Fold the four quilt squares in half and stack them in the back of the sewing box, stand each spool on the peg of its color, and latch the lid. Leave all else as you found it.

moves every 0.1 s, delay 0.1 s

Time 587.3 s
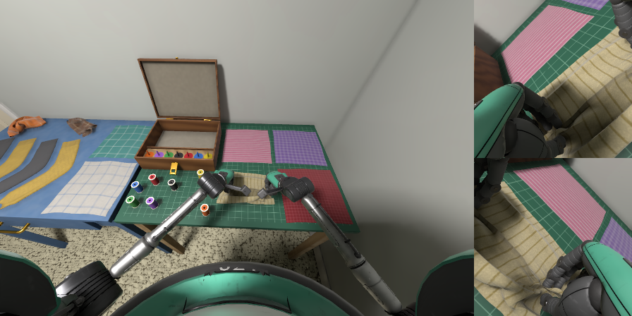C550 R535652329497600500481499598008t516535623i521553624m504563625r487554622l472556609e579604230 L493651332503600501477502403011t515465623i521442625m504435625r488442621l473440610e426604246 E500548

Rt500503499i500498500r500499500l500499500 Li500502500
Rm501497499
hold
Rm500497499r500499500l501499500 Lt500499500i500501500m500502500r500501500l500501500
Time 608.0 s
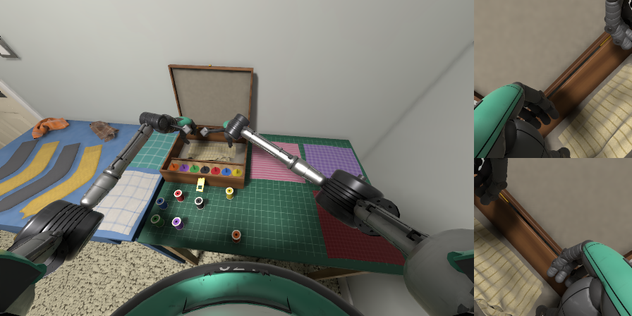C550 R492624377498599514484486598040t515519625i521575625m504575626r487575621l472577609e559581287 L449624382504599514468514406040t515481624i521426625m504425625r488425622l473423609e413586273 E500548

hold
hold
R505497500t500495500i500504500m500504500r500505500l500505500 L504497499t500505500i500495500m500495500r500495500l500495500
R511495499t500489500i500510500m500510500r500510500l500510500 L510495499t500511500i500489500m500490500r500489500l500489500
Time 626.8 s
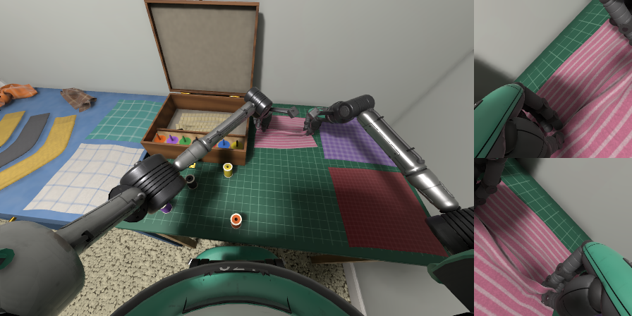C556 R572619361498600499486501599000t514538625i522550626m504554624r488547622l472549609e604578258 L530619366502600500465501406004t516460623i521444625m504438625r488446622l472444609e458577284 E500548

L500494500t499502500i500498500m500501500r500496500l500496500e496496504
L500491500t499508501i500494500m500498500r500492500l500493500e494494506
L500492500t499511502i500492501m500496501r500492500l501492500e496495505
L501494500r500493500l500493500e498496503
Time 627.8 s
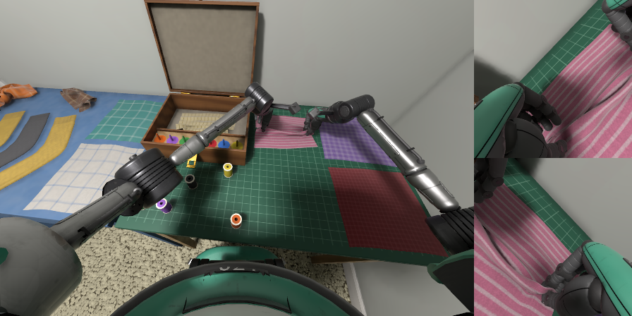C556 R572619361498600499486501599000t514538625i522550626m504554624r488547622l472549609e604578258 L530615365502600500465500406020t515471625i521436626m504435625r488435622l472433609e456575286 E500548

L500499499t500511500i500490500m500490500r500490500l500489500
L500498499e495496504
L500498498499500500500e495495504
L500499498e496495503
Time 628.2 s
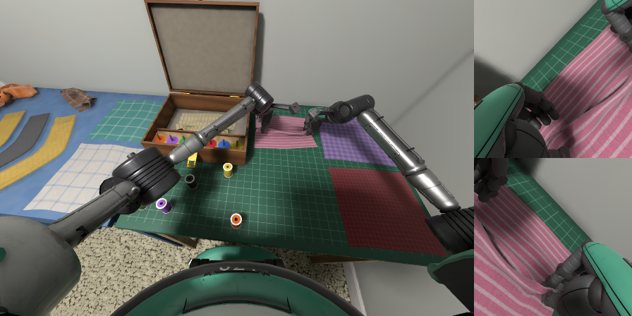C556 R572619361498600499486501599000t514538625i522550626m504554624r488547622l472549609e604578258 L530615365502600500465500406040t515481625i521426626m504426625r488425622l472423609e454574287 E500548

L500499498i500499500e496496503
Le496497503
L500499499
hold
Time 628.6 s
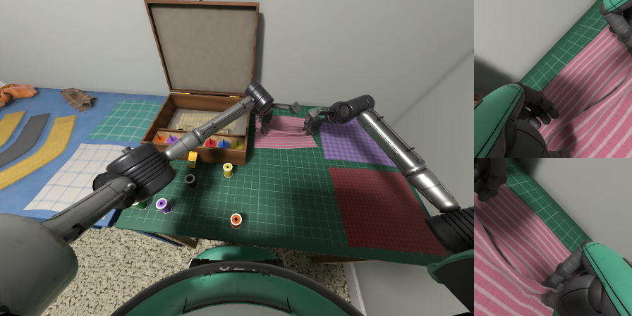C556 R572619361498600499486501599000t514538625i522550626m504554624r488547622l472549609e604578258 L529615364502600499465500406042t515482625i521425626m504425625r488425622l472422609e452572289 E500548

hold
hold
L500503500
L500505500499499500500
L500506500
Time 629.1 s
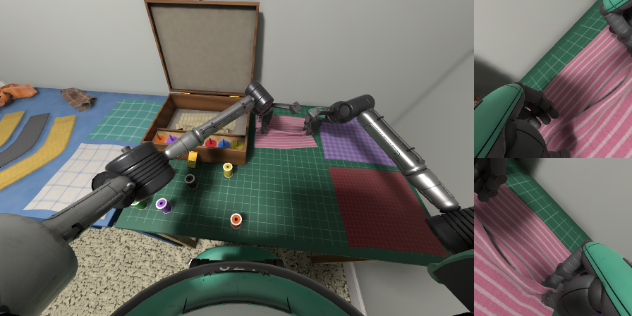C556 R572619361498600499486501599000t514538625i522550626m504554624r488547622l472549609e604578258 L529615364502600499465500406042t515482625i521425626m504425625r488425622l472422609e452572288 E500548

L500506500
L500506500
L500505500
L500503500
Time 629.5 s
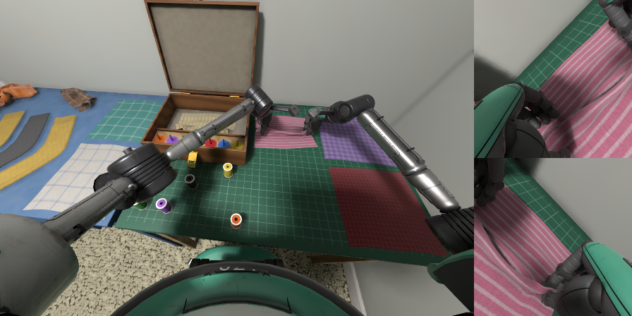C556 R572619361498600499486501599000t514538625i522550626m504554624r488547622l472549609e604578258 L529618364502600498466499406042t515482625i521425626m504425625r488425622l472422609e453572288 E500548

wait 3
L500500500
L500501500
L500502500
hold
L500502500
Lm500499500
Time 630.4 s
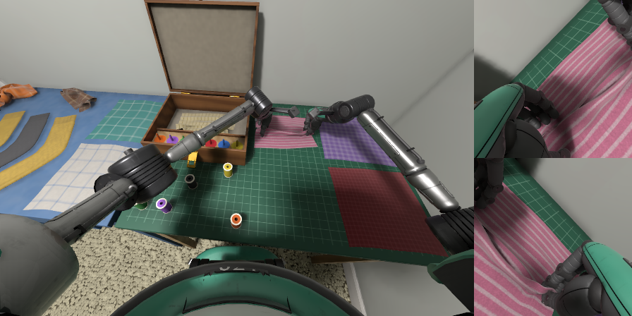C556 R572619361498600499486501599000t514538625i522550626m504554624r488547622l472549609e604578258 L529619364503600498466499406042t515482625i521425626m504425625r488425622l472422609e453573288 E500548

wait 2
Lt500498500i500502500m500500501r500501500l500501500
Lt500494500i500506500m500504501r500505500l500504500
Lm500504500
Lt500495500i500506500m500505500r500505500l500505500
Lt500496500m500506500r500504500l500505500
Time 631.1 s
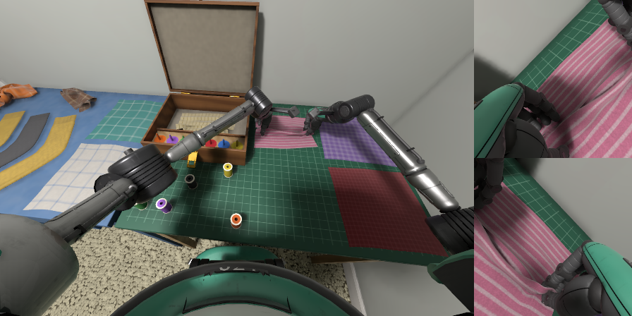C556 R572619361498600499486501599000t514538625i522550626m504554624r488547622l472549609e604578258 L530619364503600499466500406032t515476625i521431626m504427625r488430622l472426609e453573288 E500548

L499501499
Lt500496499i500503499m500502499r500505500l501506500
Lt500499500i501500500m500503500r500503500l501503500
L500502500i500499500m500503500r500499500l500499500
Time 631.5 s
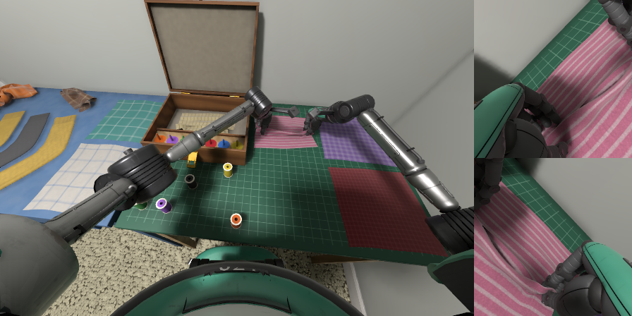C556 R572619361498600499486501599000t514538625i522550626m504554624r488547622l472549609e604578258 L529619364503600498466499406026t515473624i521434625m504430625r488435622l473432609e453573288 E500548

Li500499500m500504500l500498500
Lm500504500
hold
L500501499m500504499
Lm500504499
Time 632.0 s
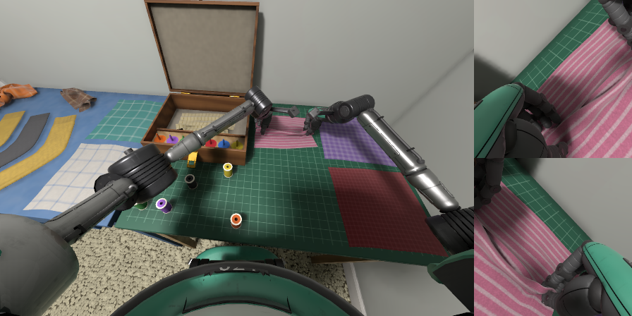C556 R572619361498600499486501599000t514538625i522550626m504554624r488547622l472549609e604578258 L529619364503600498466499406026t515473625i521433625m504431626r488432622l473431609e453573288 E500548

hold
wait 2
Lt500494500i500504500m500505500r500506500l500505500
hold
L500501500t500494500i500504500r500506500l500505500
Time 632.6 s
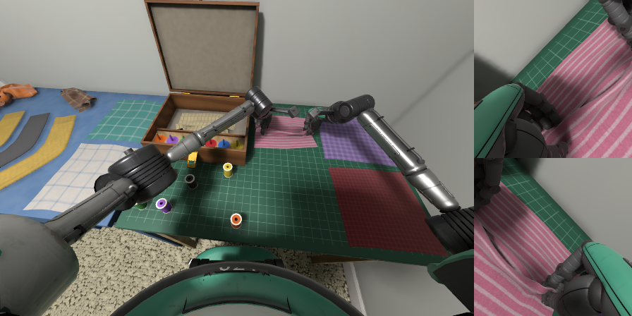C556 R572619361498600499486501599000t514538625i522550626m504554624r488547622l472549609e604578258 L529619364502600498466499406021t515471625i521435625m504435625r488435622l472433609e453573288 E500548

Lt500495500i500504500m500505500r500506500l500506500
Lt500495500i500504500m500505500r500506500l500506500
Lt500495500i500505500m500505500r500506500l500506500
Lt500494500i500505500m500506500r500506500l500506500
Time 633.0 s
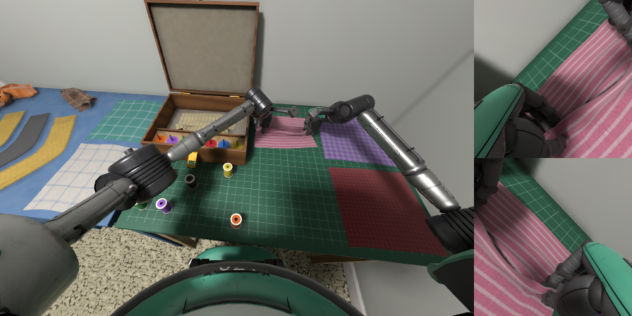C556 R572619361498600499486501599000t514538625i522550626m504554624r488547622l472549609e604578258 L529619364502600498466499406011t515465625i521439625m504438626r488442622l472439610e453573288 E500548

Lt500494500i500505500m500501500r500506500l500506500
Lt500494499i500505500r500506499l500506500
L499501499t500492499i500506500m500500499r500506499l501506500
Lt500492499i500507499
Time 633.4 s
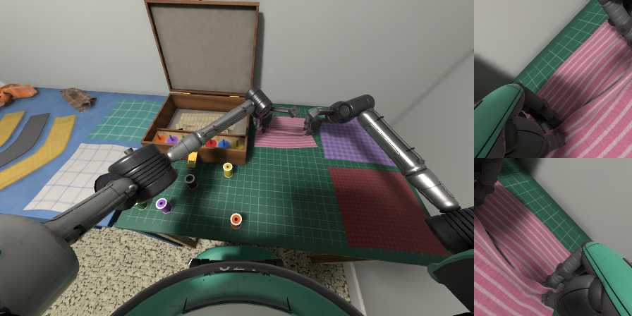C556 R572619361498600499486501599000t514538625i522550626m504554624r488547622l472549609e604578258 L529618364502600498466499406004t515461625i521444626m504439626r488450622l472448610e453573288 E500548

Li500509498r500502500
Lt501495498i500506498m500502499r500498500l500498499
Lt501489497i499510497m500506499r500499500l500500499
Lt501488496
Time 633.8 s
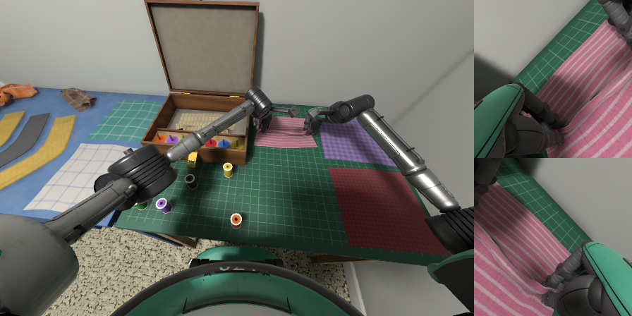C556 R572619361498600499486501599000t514538625i522550626m504554624r488547622l472549609e604578258 L529618364502600498466499406002t514459626i522446627m504440625r488452621l473450609e453573288 E500548

L500501500r500501500
hold
Lt502487496
hold
hold
hold
L500501500
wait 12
R500500500 L500499500
R500498500 L500497500
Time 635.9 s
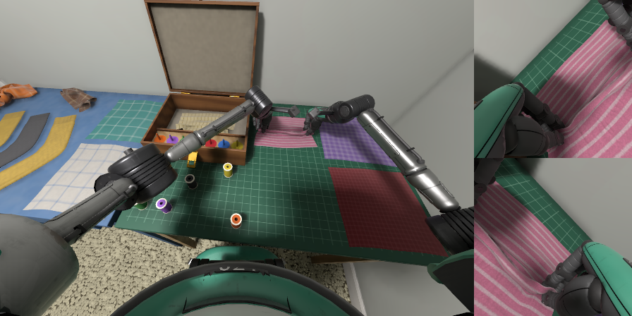C556 R572619361498600499486501599000t514539625i522550626m504554624r488547622l472549609e604578258 L529618364502600498466499406001t514460626i522446627m504442626r488452621l473451609e453573288 E500548

R500495499 L500495500
R500492499 L500492500501500499500
R500491499501500500500 L501490499
R500490500 L501490499501501500500
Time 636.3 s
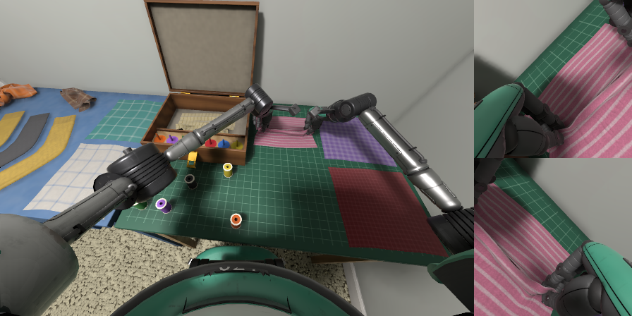C556 R572617361498600499486501599000t514539625i522550626m504554624r488547622l472549609e604577258 L529616364503600499466500406000t514460626i522446627m504443626r488452621l473451609e452572288 E500548

R500490500501500500500 L501490500502501500500
R500489500502500500500 L500490501502500500500
R500489499502500500500 L500489500
R500490499 L500489500502500500500
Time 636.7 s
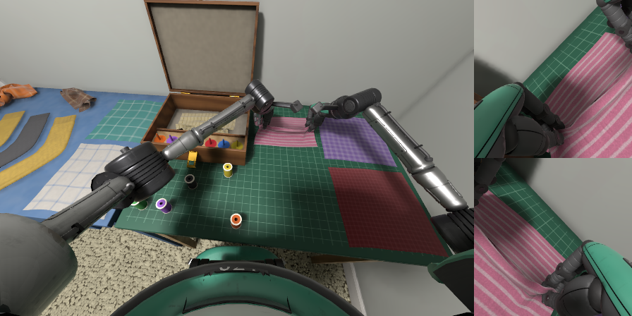C556 R572613361498600501486499599000t514539625i522550626m504554624r488547622l472549609e605576257 L530612364503600501466502406000t514460626i522446627m504443626r488452621l473451609e452572288 E500548

R500490499502500500500 L500489500
R500489499 L500490500502500500500
R500491499501500500500 L500491501
R499492499501500500500 L500492501501500500500
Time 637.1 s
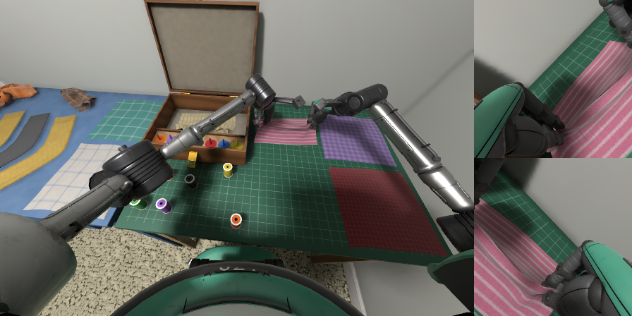C556 R572608361498600504486496599000t514539625i522550626m504554624r488547622l472549609e606575257 L530607364503600504466505406000t514460626i522446627m504443626r488452621l473451609e451571289 E500548

R500494499501500500500 L500494500
R500496499501500500500 L500496500501500500500
R500497500 L500497500
hold
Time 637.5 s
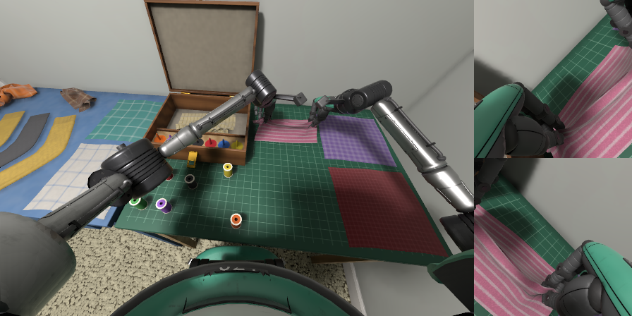C556 R572606360498600505486495599000t514539625i522550626m504554624r488547622l472549609e607575256 L530605365503600505466506406000t514460626i522446627m504443626r488452621l473451609e451571289 E500548

hold
hold
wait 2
R500497499501500500500 L500497500
R500494499 L500494500501500500500
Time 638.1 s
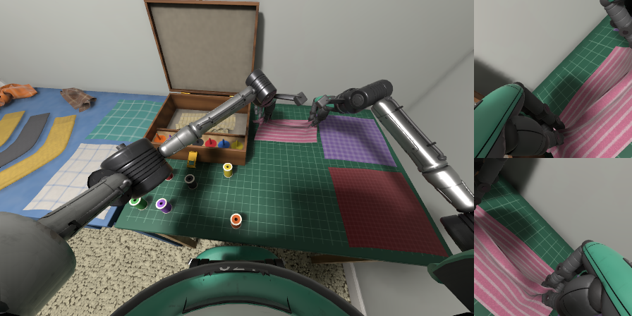C556 R572605360498600506486494599000t514539625i522550626m504554624r488547622l472549609e607575256 L530604365503600505466506406000t514460626i522446627m504443626r488452621l473451609e451570289 E500548

R500490500502500500500 L500490500502500499500
R500487500503500499500 L500488500503500499500
R500484499503500499500 L500485500503500500500
R500482499503500500500 L500482500503500500500
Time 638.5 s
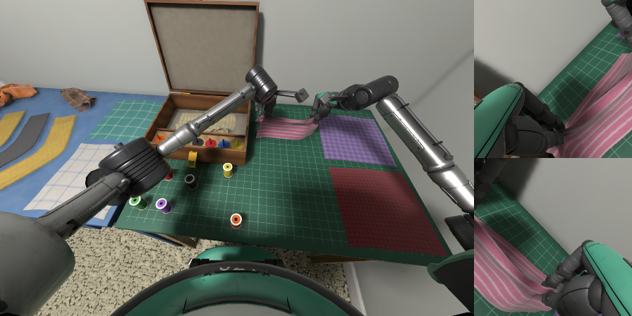C556 R572600360499600509486490599000t514539625i522550626m504554625r488547622l472549609e608573256 L530599365504600509466510407000t514460626i522446627m504443626r488452621l473451609e450570290 E500548

R501481500503500500500 L500481500504500500500
R501481500504500500500 L500482500504500500500
R500482499504500500500 L500482500503500500500
R499482499504500499500 L500482500503500500500e497493504
